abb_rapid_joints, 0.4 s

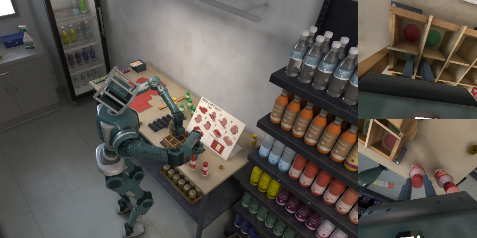R joints 114 51 -124 105 -79 72 -18, 453 -260 961, 0 0 -100, 91 -41 0, 29. L joints 104 9 -122 90 -75 62 93, 446 10 903, 0 0 -100, 33 -95 0, 20. Torso joints 412. Base. Camera -105 -1332 2331, 29 70 -65, 93 -36 3
T_ROB_R: MoveAbsJ [113.6,50.7,-124.3,104.7,-79.1,71.6,-18.0], vmax, fine, tool0;
T_ROB_R: g_MoveTo 29.1;
T_ROB_L: MoveAbsJ [103.8,8.7,-121.6,90.1,-74.5,61.7,92.7], vmax, fine, tool0;
T_ROB_L: g_MoveTo 19.7;
Set_torso [411.9];
Set_base [0.0,0.0,0.0];

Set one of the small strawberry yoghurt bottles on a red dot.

T_ROB_R: MoveAbsJ [118.9,48.0,-120.0,106.5,-73.8,77.7,-14.2], vmax, fine, tool0;
T_ROB_R: g_MoveTo 26.3;
T_ROB_L: MoveAbsJ [108.0,9.6,-119.1,86.9,-70.8,66.2,85.4], vmax, fine, tool0;
T_ROB_L: g_MoveTo 47.7;
Set_torso [412.9];
